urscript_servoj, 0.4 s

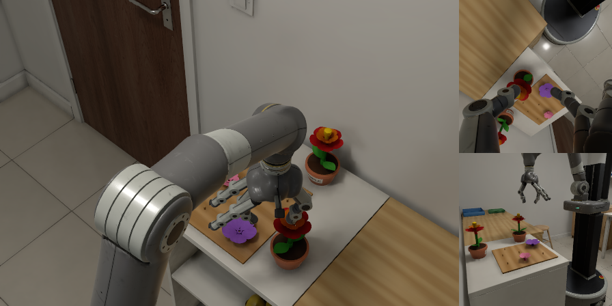R joints 17 13 20 107 -24 70 -142, 544 6 275, 1 0 -100, -61 79 -1, 59, tips 0 -42 176, 30 125 157, 0 40 178, -30 125 157. Torso joints 757. Base. Camera -111 -392 1337, 52 41 -75, 61 -79 -1
servoj([0.2965, 0.2256, 0.3479, 1.8760, -0.4253, 1.2269, -2.4769])
rq_move(156)
set_thumb([0.000, -0.042, 0.176])
set_index([0.030, 0.125, 0.157])
set_middle([0.000, 0.040, 0.178])
set_ring([-0.030, 0.125, 0.157])
set_torso([0.757])
set_base([0.000, 0.000, 0.0000])

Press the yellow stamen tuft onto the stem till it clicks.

servoj([0.2980, 0.2196, 0.3482, 1.8829, -0.4244, 1.2364, -2.4827])
set_middle([0.000, 0.041, 0.178])
set_ring([-0.030, 0.124, 0.158])
set_base([0.000, 0.000, 0.0001])
